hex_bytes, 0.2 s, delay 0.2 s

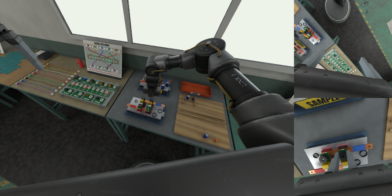R 34 585 443, 0 100 0, 96 0 -28, 23. L -366 169 227, 0 100 0, -94 0 -35, 110. Base. Camera 1531, 0 79 61, 100 0 0

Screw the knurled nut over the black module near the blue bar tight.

7FE80E8017FC806989D88800800800800800800000800800800
